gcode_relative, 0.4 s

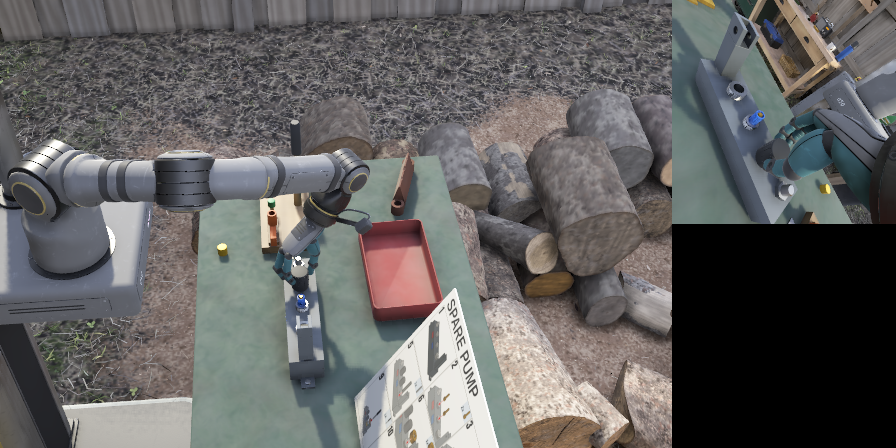R 456 -17 84, -1 1 -100, -90 -43 0, 27, tips 15 20 105, 21 59 106, 5 59 106. Base. Camera 453 -1074 1194, 5 73 -68, 100 -8 -1

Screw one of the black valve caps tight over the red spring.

G91 G1 X-0.2 Y0.7 Z-0.7 A0.0 B-0.1 C46.1 S33.8
M100 (thumb) -0.5 -4.2 0.2
M100 (index) 0.3 4.6 0.3
M100 (middle) 0.0 4.1 0.3
